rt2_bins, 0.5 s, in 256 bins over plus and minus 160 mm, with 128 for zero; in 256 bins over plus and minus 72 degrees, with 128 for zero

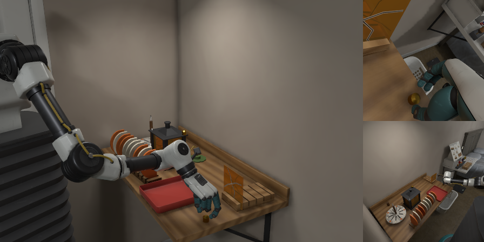R 354 -588 38, 0 0 -100, 10 -100 0, 33, tips 15 23 124, 24 71 126, 6 71 125, -10 40 66, -22 40 59. Base. Camera -452 -1153 666, 73 61 -30, 64 -77 -1

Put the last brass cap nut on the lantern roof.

0 128 128 113 128 128 128 167 128 128 128 128 128 128 128 128 128 128 128 128 128 128 128 128 128 128
